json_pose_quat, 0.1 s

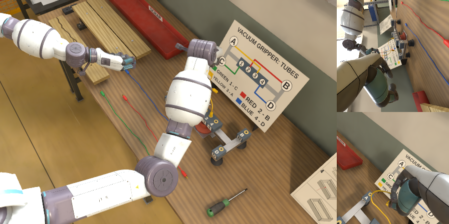R 959 -18 266, 2 4 -100, 96 29 3, 0, tips 25 48 134, 29 64 136, 9 56 78. L 754 295 194, 88 24 -41, -31 95 -10, 9, tips 24 -37 133, 26 -79 136, 8 -54 92. Camera 321 -635 1229, 32 46 -83, 82 -57 0
{"right": {"position": [0.959, -0.018, 0.266], "rotation": [0.002, -0.595, -0.804, -0.022], "gripper": 0.000, "thumb": [0.025, 0.048, 0.134], "index": [0.029, 0.064, 0.136], "middle": [0.009, 0.056, 0.078]}, "left": {"position": [0.754, 0.295, 0.194], "rotation": [0.541, -0.159, 0.825, 0.042], "gripper": 0.009, "thumb": [0.024, -0.037, 0.133], "index": [0.026, -0.079, 0.136], "middle": [0.008, -0.054, 0.092]}}

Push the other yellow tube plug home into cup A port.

{"right": {"thumb": [0.025, 0.056, 0.129], "index": [0.030, 0.056, 0.131]}, "left": {"thumb": [0.023, -0.037, 0.133], "middle": [0.008, -0.055, 0.092]}}
